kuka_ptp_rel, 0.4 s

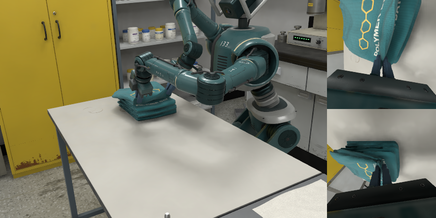R joints 135 -11 -113 109 -78 72 82, 361 55 900, 49 -20 -85, -36 84 -40, 7. L joints 86 49 -79 104 99 -68 -103, 489 115 895, 17 -51 -85, -35 77 -53, 8. Torso joints 262. Base. Camera 479 1415 1348, -6 -93 -36, -99 9 -5

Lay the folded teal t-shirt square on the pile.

R: PTP_REL {A1 -0.67, A2 -3.22, A3 0.42, A4 -2.04, A5 0.31, A6 0.64, A7 1.14}
R: GRIP(5.7)
L: PTP_REL {A1 -1.30, A2 2.77, A3 0.15, A4 1.67, A5 0.06, A6 0.54, A7 -1.42}
L: GRIP(6.7)
